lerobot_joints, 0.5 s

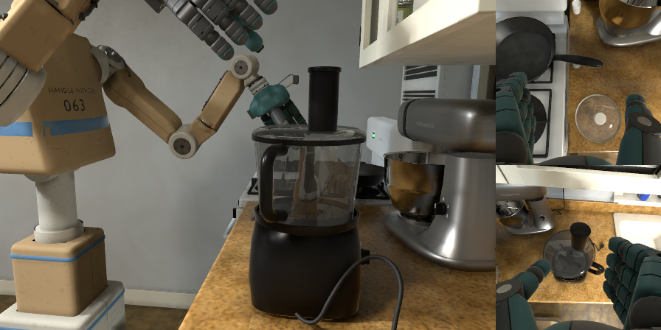R joints 52 57 115 -125 110 -59, 592 -350 442, 71 -2 -70, 2 -100 5, 94, tips 0 -61 180, 43 59 184, 14 59 184, -14 59 184, -43 59 184. L joints 40 15 106 13 -108 105, 658 229 212, 58 0 -82, 0 -100 0, 156, tips 0 97 180, 43 -93 183, 14 -93 183, -14 -93 183, -43 -93 183. Torso joints 603. Camera 684 -971 346, -14 97 -18, 99 14 0
{"right_j1.pos": 52.2, "right_j2.pos": 57.1, "right_j3.pos": 115.4, "right_j4.pos": -124.8, "right_j5.pos": 110.4, "right_j6.pos": -58.6, "right_grip.pos": 60, "right_thumb_x.pos": 0.0, "right_thumb_y.pos": -60.9, "right_thumb_z.pos": 180.0, "right_index_x.pos": 42.7, "right_index_y.pos": 58.8, "right_index_z.pos": 183.7, "right_middle_x.pos": 14.2, "right_middle_y.pos": 58.8, "right_middle_z.pos": 183.7, "right_ring_x.pos": -14.2, "right_ring_y.pos": 58.8, "right_ring_z.pos": 183.7, "right_little_x.pos": -42.7, "right_little_y.pos": 58.8, "right_little_z.pos": 183.7, "left_j1.pos": 40.0, "left_j2.pos": 15.3, "left_j3.pos": 105.6, "left_j4.pos": 12.6, "left_j5.pos": -107.9, "left_j6.pos": 104.6, "left_grip.pos": 100, "left_thumb_x.pos": 0.0, "left_thumb_y.pos": 96.6, "left_thumb_z.pos": 180.2, "left_index_x.pos": 42.7, "left_index_y.pos": -93.3, "left_index_z.pos": 183.4, "left_middle_x.pos": 14.2, "left_middle_y.pos": -93.3, "left_middle_z.pos": 183.4, "left_ring_x.pos": -14.2, "left_ring_y.pos": -93.3, "left_ring_z.pos": 183.4, "left_little_x.pos": -42.7, "left_little_y.pos": -93.3, "left_little_z.pos": 183.4, "t1.pos": 603.5}

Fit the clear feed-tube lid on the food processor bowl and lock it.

{"done": true}
